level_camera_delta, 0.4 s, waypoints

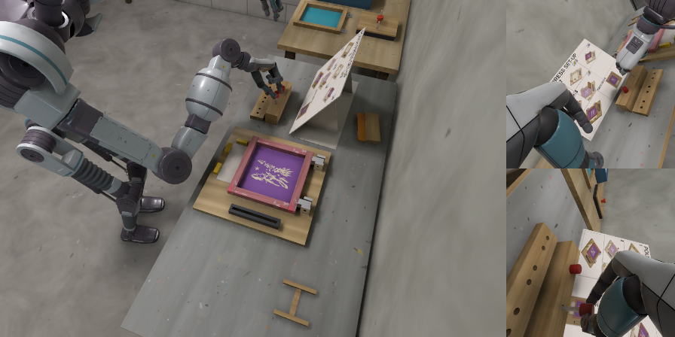R 91 882 978, 51 70 -50, 71 -2 70, 4, tips 21 40 152, 24 75 154, 9 54 80. L 77 754 1305, 17 99 1, -56 9 82, 21, tips 22 -30 153, 22 -87 155, 9 -55 93. Base. Camera 997, 0 82 57, 100 0 0

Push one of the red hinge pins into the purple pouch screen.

R503454469509507504496t502520494i503481494m500502498 L500500500500500500499t500500500i499500500m500500500 B500500500
